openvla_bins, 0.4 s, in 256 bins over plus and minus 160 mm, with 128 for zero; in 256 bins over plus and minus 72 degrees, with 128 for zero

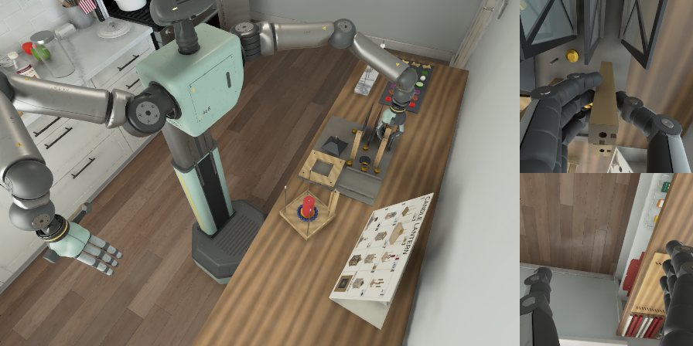R -451 222 826, 6 61 79, 97 16 -20, 126, tips 0 -75 145, 23 74 147, 0 74 147, -23 74 147. L 563 -169 1381, 6 61 79, 88 34 -33, 18, tips 0 17 144, 23 -14 146, 0 -19 147, -23 -13 146. Base. Camera 1188, -6 -60 -80

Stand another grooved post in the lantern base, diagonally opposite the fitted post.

128 128 128 128 128 128 255 128 128 128 128 128 128 128 128 128 128 128 128 125 102 93 128 128 128 6 128 128 128 128 128 128 128 128 128 128 128 128 128 128 128
